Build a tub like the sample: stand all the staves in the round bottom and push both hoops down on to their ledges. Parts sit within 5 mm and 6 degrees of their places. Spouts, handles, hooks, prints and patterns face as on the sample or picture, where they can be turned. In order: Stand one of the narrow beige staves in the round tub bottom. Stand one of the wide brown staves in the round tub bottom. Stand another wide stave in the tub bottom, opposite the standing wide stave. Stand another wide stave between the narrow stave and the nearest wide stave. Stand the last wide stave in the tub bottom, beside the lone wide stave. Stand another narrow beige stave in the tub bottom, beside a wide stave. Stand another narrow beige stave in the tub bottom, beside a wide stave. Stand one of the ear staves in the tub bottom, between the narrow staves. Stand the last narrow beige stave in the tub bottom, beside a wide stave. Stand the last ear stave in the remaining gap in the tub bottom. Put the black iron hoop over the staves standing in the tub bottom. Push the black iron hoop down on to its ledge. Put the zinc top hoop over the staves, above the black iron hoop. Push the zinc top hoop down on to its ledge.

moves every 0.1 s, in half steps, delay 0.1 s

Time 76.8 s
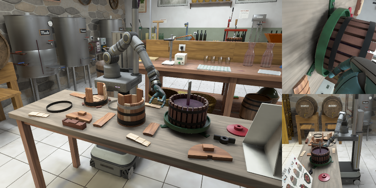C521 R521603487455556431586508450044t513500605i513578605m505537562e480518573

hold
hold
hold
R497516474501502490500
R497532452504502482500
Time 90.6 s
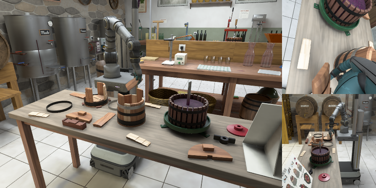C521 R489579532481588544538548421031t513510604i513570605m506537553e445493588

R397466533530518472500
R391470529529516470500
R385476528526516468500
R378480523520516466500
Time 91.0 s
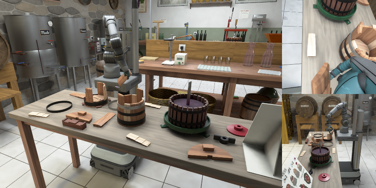C521 R471573539502579561539555426031t513510604i513570605m506537553e441491598

R374486518515516465500
R372492515511514465500
R371498509504512466500
R372504503501512468500
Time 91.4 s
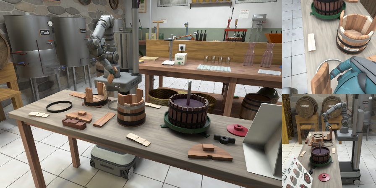C521 R449571542526571566544552427031t513510604i513570605m506537553e438491599

R373512496495512469500
R374520493493510470500
R375526488487510471500
R380534483485510472500
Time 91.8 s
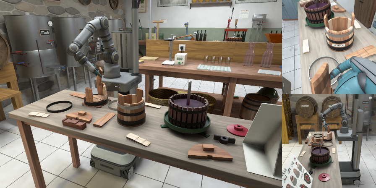C521 R426573541545565561548540422031t513510604i513570605m506537553e428493590

R384540479480510472500
R388548474479510473500
R399552473479510473500
R418554474478510476500
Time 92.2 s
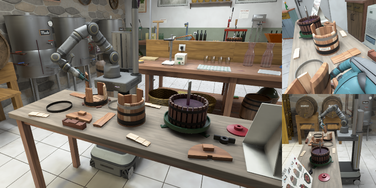C521 R407580537559563551549523416030t513510604i513570605m506537553e412503579

R445550482480510479500
R473542492482508483500
R492528498486506487500
R500514500
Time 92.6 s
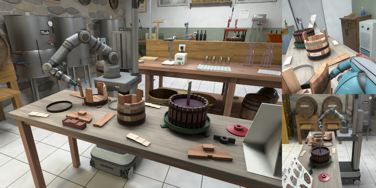C521 R395590533571559538546503411030t513510604i513570605m506537553e399515575

hold
hold
hold
hold
Rt500517498m500501500
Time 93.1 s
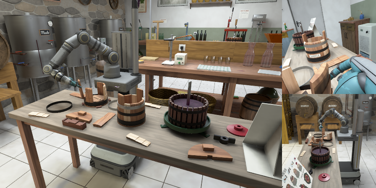C521 R395591533573558536545500410030t513510604i513570605m506537553e397517575

R500500500
R502500499
hold
hold
hold
